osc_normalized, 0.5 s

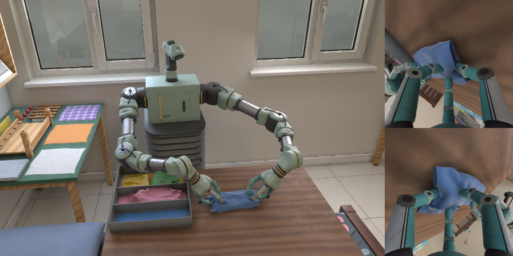R 549 140 32, 0 62 -78, 0 78 62, 46, tips 0 -31 147, 27 15 147, -27 15 146. L 552 302 29, 0 -66 -75, 0 75 -66, 25, tips 0 21 146, 16 -11 145, -18 -11 146. Base. Camera 1640 -96 973, -88 11 -47, 13 99 -2

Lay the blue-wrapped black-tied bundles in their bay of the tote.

[0.006, 0.045, -0.003, -0.099, -0.006, -0.003, 0.32, 0.000, 0.000, 0.000, 0.000, 0.000, 0.000, 0.000, 0.000, 0.000, 0.001, -0.034, 0.021, 0.103, -0.003, 0.000, 0.44, 0.000, 0.037, -0.001, 0.038, -0.025, 0.005, -0.034, -0.025, 0.001, 0.000, 0.000, 0.000]
